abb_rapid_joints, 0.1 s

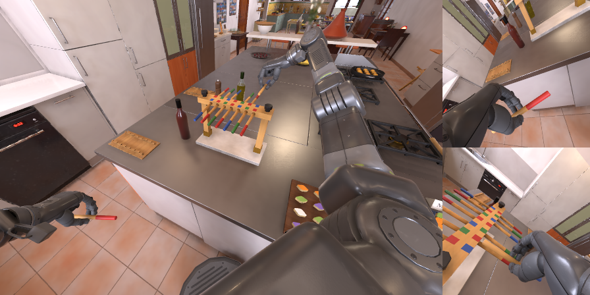R joints 91 51 -47 27 91 -86 -59, 576 -543 320, 15 9 -99, 82 55 17, 7, tips 15 35 124, 24 57 125, 6 57 125, -10 43 56, -22 42 51. L joints 100 72 -112 126 65 -45 34, 402 238 140, 0 0 -100, -86 50 0, 7, tips 15 -36 124, 24 -58 125, 6 -58 125, -10 -43 55, -22 -42 51. Torso joints 390. Base. Head -28 45. Camera 64 -38 604, 62 -33 -71, -47 -88 0
T_ROB_R: MoveAbsJ [91.1,51.1,-46.5,27.1,90.6,-85.7,-59.2], vmax, fine, tool0;
T_ROB_R: g_MoveTo 7.1;
T_ROB_R: Set_thumb [14.9,35.0,124.4];
T_ROB_R: Set_index [23.9,57.1,125.4];
T_ROB_R: Set_middle [5.6,57.2,125.0];
T_ROB_R: Set_ring [-10.1,43.3,55.6];
T_ROB_R: Set_little [-22.0,42.1,50.7];
T_ROB_L: MoveAbsJ [99.7,72.3,-112.4,126.0,64.5,-44.7,33.6], vmax, fine, tool0;
T_ROB_L: g_MoveTo 7.4;
T_ROB_L: Set_thumb [14.8,-35.7,124.0];
T_ROB_L: Set_index [23.6,-57.9,125.1];
T_ROB_L: Set_middle [6.2,-58.1,124.8];
T_ROB_L: Set_ring [-9.8,-42.9,55.5];
T_ROB_L: Set_little [-21.8,-42.0,50.7];
Set_torso [389.5];
Set_base [0.0,0.0,0.0];
Set_head [-28.2,45.0];

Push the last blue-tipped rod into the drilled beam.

T_ROB_R: MoveAbsJ [81.6,54.4,-45.6,33.5,96.1,-80.1,-59.7], vmax, fine, tool0;
T_ROB_R: g_MoveTo 0.0;
T_ROB_R: Set_thumb [16.1,48.0,120.3];
T_ROB_R: Set_index [22.7,50.9,123.3];
T_ROB_R: Set_middle [6.0,52.3,123.1];
T_ROB_R: Set_ring [-10.2,43.6,55.5];
T_ROB_R: Set_little [-21.2,41.3,51.5];
T_ROB_L: MoveAbsJ [99.2,72.3,-112.6,125.9,63.9,-44.3,33.9], vmax, fine, tool0;
T_ROB_L: g_MoveTo 0.0;
T_ROB_L: Set_thumb [15.4,-46.6,120.3];
T_ROB_L: Set_index [23.2,-51.7,122.8];
T_ROB_L: Set_middle [5.6,-52.4,122.0];
T_ROB_L: Set_ring [-10.1,-42.4,56.0];
T_ROB_L: Set_little [-21.4,-42.0,50.7];
Set_torso [393.3];
Set_base [0.0,-0.1,0.0];
Set_head [-28.1,45.0];
